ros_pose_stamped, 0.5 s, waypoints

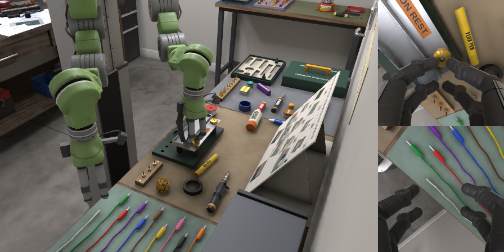R 317 -479 994, 0 0 -100, 75 -66 0, 56, tips 18 -36 147, 18 36 147, -18 36 147, -18 -36 146. L 392 -147 951, -4 -6 -100, 84 -54 0, 9, tips 18 13 147, 18 -11 147, -18 -10 147, -18 10 147. Base. Camera 792 -871 1551, -40 73 -56, 87 49 1
right_pose: {position: {x: 0.3173, y: -0.4790, z: 0.9943}, orientation: {x: -0.912, y: -0.411, z: -0.002, w: 0.000}}
right_gripper: {position: 0.0556}
right_thumb: {thumb_x: 0.0184, thumb_y: -0.0360, thumb_z: 0.1468}
right_index: {index_x: 0.0184, index_y: 0.0356, index_z: 0.1468}
right_middle: {middle_x: -0.0184, middle_y: 0.0362, middle_z: 0.1465}
right_ring: {ring_x: -0.0184, ring_y: -0.0360, ring_z: 0.1464}
left_pose: {position: {x: 0.3922, y: -0.1466, z: 0.9506}, orientation: {x: 0.876, y: 0.481, z: -0.033, w: 0.016}}
left_gripper: {position: 0.0087}
left_thumb: {thumb_x: 0.0179, thumb_y: 0.0133, thumb_z: 0.1472}
left_index: {index_x: 0.0184, index_y: -0.0114, index_z: 0.1471}
left_middle: {middle_x: -0.0184, middle_y: -0.0101, middle_z: 0.1469}
left_ring: {ring_x: -0.0184, ring_y: 0.0096, ring_z: 0.1469}
base: {forward: 0.0000, left: 0.0000, turn_left: 0.000}

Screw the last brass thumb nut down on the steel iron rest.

right_pose: {position: {x: 0.3191, y: -0.4794, z: 0.9936}, orientation: {x: -0.912, y: -0.411, z: -0.001, w: 0.001}}
right_gripper: {position: 0.0555}
right_thumb: {thumb_x: 0.0184, thumb_y: -0.0354, thumb_z: 0.1468}
right_index: {index_x: 0.0184, index_y: 0.0355, index_z: 0.1469}
right_middle: {middle_x: -0.0184, middle_y: 0.0363, middle_z: 0.1465}
right_ring: {ring_x: -0.0184, ring_y: -0.0356, ring_z: 0.1471}
left_pose: {position: {x: 0.3877, y: -0.1272, z: 0.9416}, orientation: {x: 0.994, y: -0.101, z: -0.037, w: -0.004}}
left_gripper: {position: 0.0000}
left_thumb: {thumb_x: 0.0189, thumb_y: 0.0096, thumb_z: 0.1472}
left_index: {index_x: 0.0184, index_y: -0.0054, index_z: 0.1448}
left_middle: {middle_x: -0.0184, middle_y: -0.0100, middle_z: 0.1470}
left_ring: {ring_x: -0.0184, ring_y: 0.0095, ring_z: 0.1469}
